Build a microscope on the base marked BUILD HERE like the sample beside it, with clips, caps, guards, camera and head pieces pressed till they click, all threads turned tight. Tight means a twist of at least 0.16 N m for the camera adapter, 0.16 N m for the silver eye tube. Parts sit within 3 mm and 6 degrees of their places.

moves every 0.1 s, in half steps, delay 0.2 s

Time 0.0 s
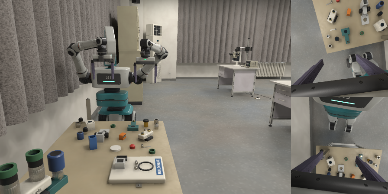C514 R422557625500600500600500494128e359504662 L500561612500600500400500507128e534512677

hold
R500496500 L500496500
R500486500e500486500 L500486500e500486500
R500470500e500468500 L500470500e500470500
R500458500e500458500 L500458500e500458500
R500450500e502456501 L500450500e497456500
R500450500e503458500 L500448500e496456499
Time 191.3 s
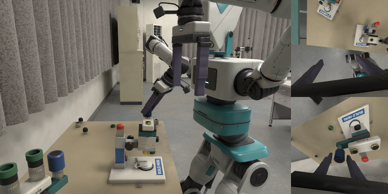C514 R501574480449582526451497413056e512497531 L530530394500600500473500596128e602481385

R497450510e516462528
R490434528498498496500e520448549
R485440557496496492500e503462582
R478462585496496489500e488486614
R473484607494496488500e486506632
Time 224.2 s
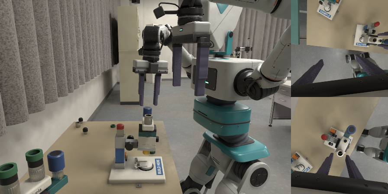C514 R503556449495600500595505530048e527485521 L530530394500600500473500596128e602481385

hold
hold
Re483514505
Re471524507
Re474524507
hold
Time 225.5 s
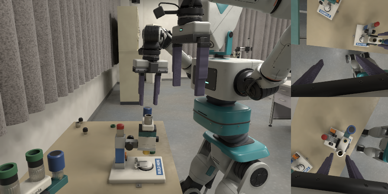C514 R503556449494600500595505530048e522490522 L530530394500600500473500596128e602481385

B509500461
R496500502 L496500502 B512499449
B514499440
L497500503 B516499433
R500500503 B517499429
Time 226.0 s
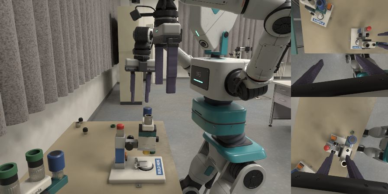C514 R492556462494600501598505517048e521490530 L511530405500600500486500599128e585481385

B517499429
B516499431
R501500498 B515499436
B513499445
B510499456
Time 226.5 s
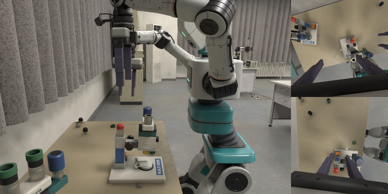C514 R476556495495600502599505487048e524489554 L477530434500600500515500599128e539481396

B507500469
L503500497 B504500483
R501500496 L502500494 B501500497
B500500511
B500500524
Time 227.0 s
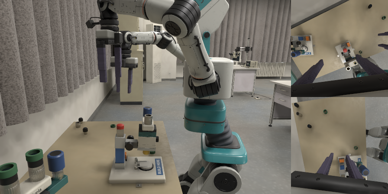C514 R472556507496600503597505477048e526490561 L468530447500600500525500597128e525481402

B500500536
R498500499 B500500547
R500498497 L501500498 B501500556
L503500497 B501500564
R501500498 B500500570
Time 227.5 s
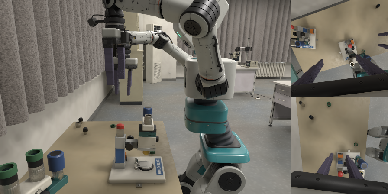C514 R473556490495600502600505492048e518490550 L478530429500600500510500599128e541481393

B500500574
B500500574
B500500573
B500500570
B500500564
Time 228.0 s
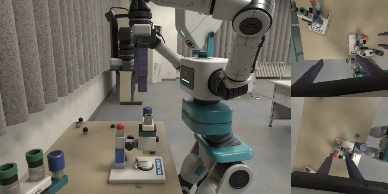C514 R481556459495600501598505520048e507490530 L502530402500600500482500598128e573481385

B500500556
B501500546
L499500502 B501500535
R497500500 B500500523
L499500502 B500500510
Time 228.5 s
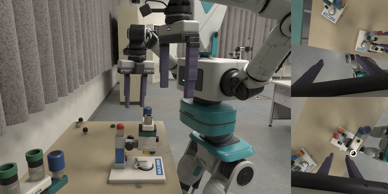C514 R490556439494600500592505538048e503490515 L522530388500600500464500593128e594481385

R497500503 L497500503
L496500502
hold
hold
R496500505500500500503
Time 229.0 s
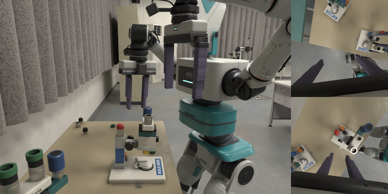C514 R491556437495600500591505541048e502490512 L525530386500600500461500592128e598481385

R487500516502498501500
R470500540504496501500
R456500565506494502500
R439500585507492503500
R428500599510490503500
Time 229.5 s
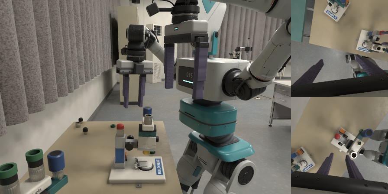C514 R487556443494600502590505543051e500489515 L525530386500600500461500592128e598481385

R424498603510490503500
R424498603512490504500
R427500603512488504500
R427500603511488506500
R424500603509490505500
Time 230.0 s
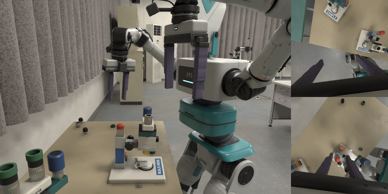C514 R467556471490599509585504552051e492487535 L525530386500600500461500592128e598481385

R424498603511490506500
R424498603511490506500
R426500602511490506500e499506558
R424504601511490506500e500508557
R424508601509490508500e499514556
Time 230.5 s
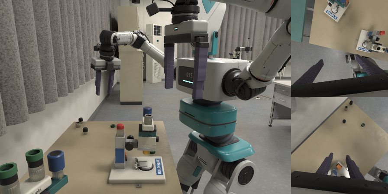C514 R445556502483597517579503562051e488490558 L525530386500600500461500592128e598481385

R425528599508490506500
R429548594508490506500e488540557
R433564590509490508500e483552553
R437574585509492508500e484560551
R438576584508492506500e488560547
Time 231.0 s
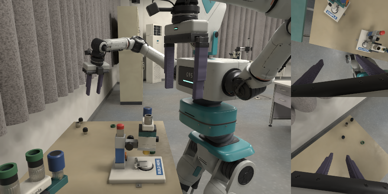C514 R425566529475594523572502569051e486499574 L525530386500600500461500592128e598481385

R438576584508492506500
R438576584507490508500e496554537
R436576582507490508500e497560536
R438576584505492507500e497550526
R436576582505492507500
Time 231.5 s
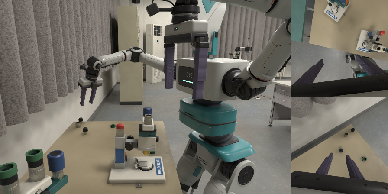C514 R409585550469591526566501575051e484511583 L525530386500600500461500592128e598481385

R436576582507490508500e494548511
R436576582507490508500e495556509
R436576582505492509500
R436574579505492509500
R443562567504492508500
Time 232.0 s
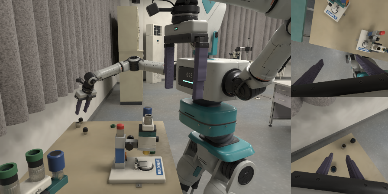C514 R390609576461587529560500580051e482529587 L525530386500600500461500592128e598481385

R456550552502494507500
R472530531502496504500
R486514512500498503500
hold
hold
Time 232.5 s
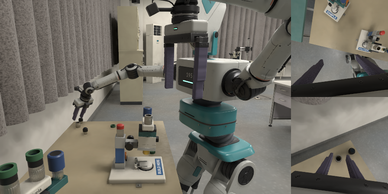C514 R380620589456585529555500583051e479538583 L525530386500600500461500592128e598481385

hold
hold
R499512502
R499526502
R498544499
R500552497
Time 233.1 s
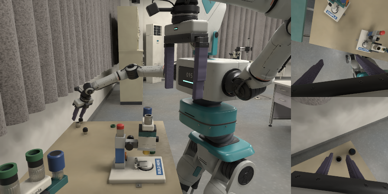C514 R380622589456585529556500583051e479540582 L525530386500600500461500592128e598481385

R501540498
R500522500
hold
R500502500
hold
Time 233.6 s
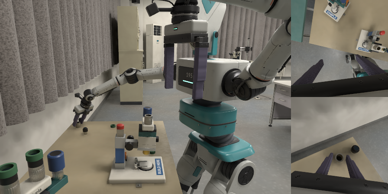C514 R380632589456585529556500583051e478545579 L525530386500600500461500592128e598481385

hold
hold
R500500500500500500460
R500500500500500500460
R500500500500500500460
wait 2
R500500500500500500469
hold
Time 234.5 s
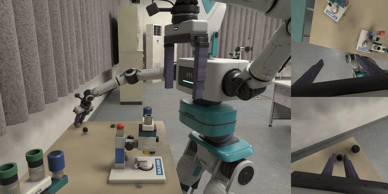C514 R380632589456585529556500583031e478545579 L525530386500600500461500592128e598481385

hold
R501498498
R503490493500496500500
R507476482500492500500
R518450458500482500500
R530428434501470498500
R538416418501462498500e530438555
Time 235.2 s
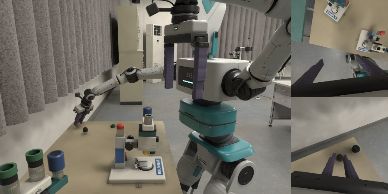C514 R381629587455585528553500585030e479543581 L525530386500600500461500592128e598481385

R544414410500458497500e531448551
R550414406500456497500e532456544
R551414405500454497500
R554416407501454498500
R554412407501454498500
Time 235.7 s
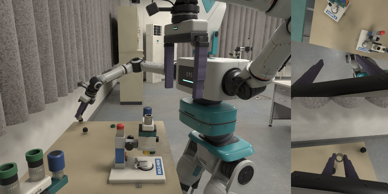C514 R393605562448585509516499599030e489526598 L525531386500600500461500592128e598482385

R557414410500454497500
R560414410500454497500
R563414412500452500500e512472507
R565414413500452500500
R569418411500452497500
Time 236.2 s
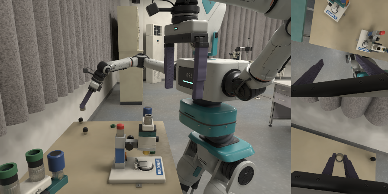C514 R407584540448585490478498597030e493522602 L525530386500600500461500592128e598481385

R576426409500450497500
R582448407501446498500
R591472406501442498500
R595490407500442500500e493488487
R598498410500442500500
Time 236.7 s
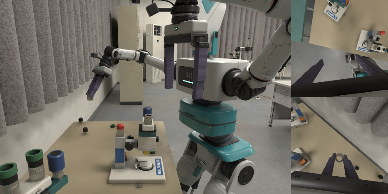C514 R427563516459585468436498576030e494516601 L525530386500600500461500592128e598481385

R603500413500442500500
R606500416500442500500
R608500420500442500500
R610500424501442498500e477488458
R615500428500442500500e478484451
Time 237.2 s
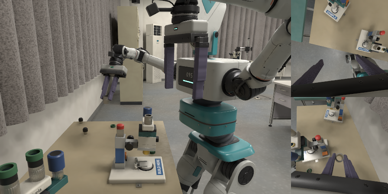C514 R455562491481586452405496531030e490513595 L525530386500600500461500592128e598481385

R618500430498444499500e476488447
R615500436498444499500e475492439
R612502444500446500500e476492434
R596512454500454500500e479498440
R576522466500466500500
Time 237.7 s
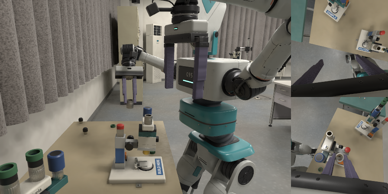C514 R489562470511586450404495471030e482509577 L525530386500600500461500592128e598481385

R548522479498478499500
R522518489498490499500
R508510496
R503504500500500500500
hold
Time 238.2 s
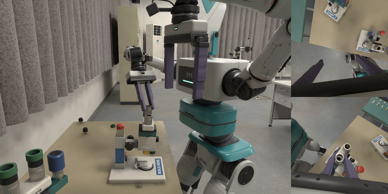C514 R504567463522586454414496450030e479510569 L525530386500600500461500592128e598481385

hold
R497500500
R499504502
R497508503
R497508503
R499508502
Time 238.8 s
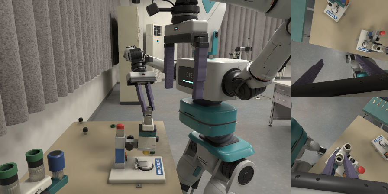C514 R504568463522586454414496450030e479511569 L525530386500600500461500592128e598481385

R499510502
R499510502
R500510500
R500508500
hold
